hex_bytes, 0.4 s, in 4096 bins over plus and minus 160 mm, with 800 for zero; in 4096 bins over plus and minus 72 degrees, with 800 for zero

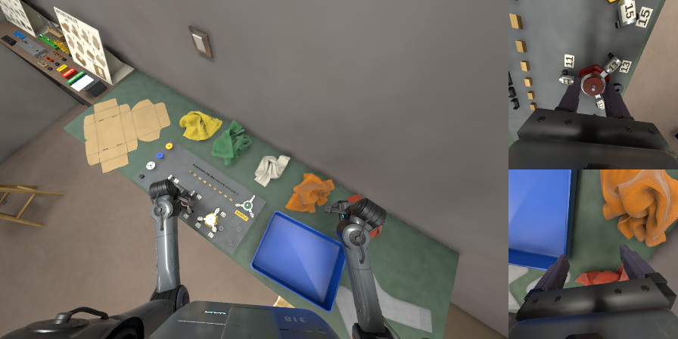R 339 725 62, 0 100 0, 7 0 100, 94. L -336 816 156, 0 100 0, -55 0 -83, 44. Base. Camera 869, 0 93 36, 100 0 0

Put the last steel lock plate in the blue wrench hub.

8008008008008008000006BE97C5CB800800800878800800800
